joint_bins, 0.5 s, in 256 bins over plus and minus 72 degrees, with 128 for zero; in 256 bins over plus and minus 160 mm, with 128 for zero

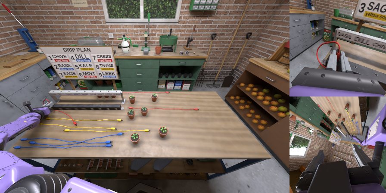R joints 146 83 101 88 96 132 -97, 310 -368 561, 37 78 -51, -89 14 -44, 94. L joints 101 90 36 51 -116 29 -146, 439 868 62, 85 47 -25, 49 -87 0, 13. Torso joints 704. Base. Head 15 42. Camera 130 20 607, 72 19 -67, 26 -97 0

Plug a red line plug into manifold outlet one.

128 128 128 128 128 128 129 255 126 126 126 126 130 131 128 0 128 128 128 128 128 128
